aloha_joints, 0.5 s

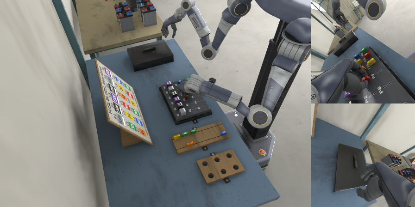R joints 19 27 29 117 -3 -105 -17, 383 -450 167, 0 1 -100, 83 -56 0, 30, tips 15 25 124, 21 69 125, 4 69 125, -12 70 122, -28 72 109. L joints 28 45 -70 86 70 -75 -49, 435 -7 57, 0 -2 -100, 3 100 -2, 4, tips 15 -37 124, 23 -56 125, 6 -55 125, -11 -43 56, -22 -42 51. Torso joints 589. Base. Camera 785 795 993, -13 -65 -75, -95 29 -8
[0.489, 0.780, -1.222, 1.493, 1.226, -1.301, -0.854, 0.05, 0.015, -0.037, 0.124, 0.023, -0.056, 0.125, 0.006, -0.055, 0.125, -0.011, -0.043, 0.056, -0.022, -0.042, 0.051, 0.329, 0.469, 0.508, 2.047, -0.060, -1.834, -0.297, 0.31, 0.015, 0.025, 0.124, 0.021, 0.069, 0.125, 0.004, 0.069, 0.125, -0.012, 0.070, 0.122, -0.028, 0.072, 0.109, 0.589, 0.000, 0.000, 0.000]

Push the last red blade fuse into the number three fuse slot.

[0.505, 0.834, -1.186, 1.537, 1.269, -1.367, -0.816, 0.15, 0.015, -0.032, 0.124, 0.024, -0.061, 0.125, 0.005, -0.061, 0.125, -0.011, -0.042, 0.057, -0.021, -0.041, 0.051, 0.328, 0.466, 0.509, 2.048, -0.059, -1.832, -0.296, 0.32, 0.015, 0.024, 0.124, 0.021, 0.070, 0.126, 0.004, 0.070, 0.125, -0.012, 0.070, 0.122, -0.028, 0.072, 0.109, 0.590, 0.000, 0.000, 0.000]
